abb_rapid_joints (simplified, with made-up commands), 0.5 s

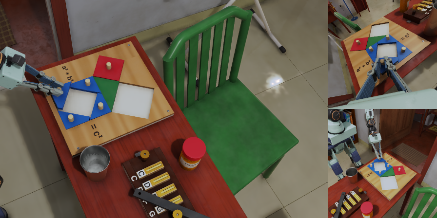R joints -92 60 -60 139 -9 -8 -88, 458 89 57, 66 -35 -67, -47 -88 0, 14. Torso joints 375. Camera 308 -559 1057, 35 37 -86, 84 -53 11
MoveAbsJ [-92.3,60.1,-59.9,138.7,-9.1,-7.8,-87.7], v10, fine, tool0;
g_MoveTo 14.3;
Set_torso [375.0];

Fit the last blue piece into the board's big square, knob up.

MoveAbsJ [-92.2,60.6,-59.1,138.7,-8.7,-8.0,-87.2], v20, fine, tool0;
g_MoveTo 0.2;
